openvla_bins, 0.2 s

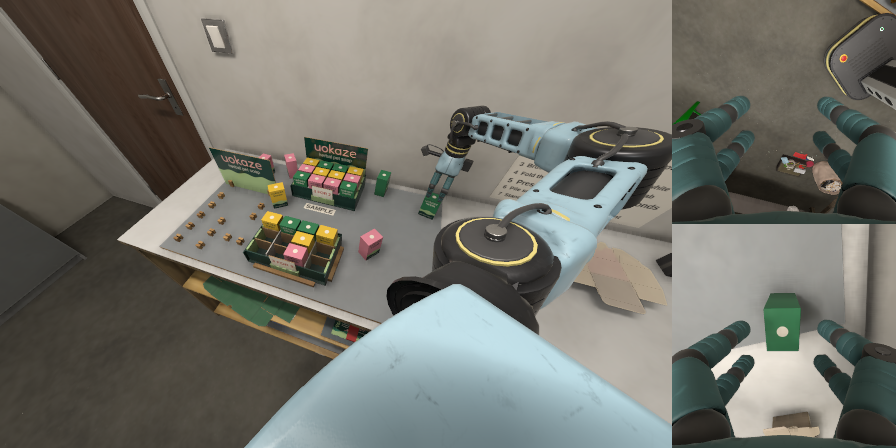R 332 -114 726, 0 64 77, 54 -65 54, 58, tips 19 -37 131, 19 37 131, -19 37 131, -19 -38 131. L -524 327 214, 0 64 77, 100 -8 6, 58, tips 18 37 131, 19 -37 131, -19 -37 131, -19 37 131. Base. Head -46 50. Camera 614, 0 -64 -77

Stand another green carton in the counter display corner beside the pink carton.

127 137 138 128 128 128 111 128 128 128 128 128 128 128 128 128 128 128 128 128 128 128 128 128 128 134 128 128 128 128 128 128 128 128 128 128 128 128 128 128 128 128 128
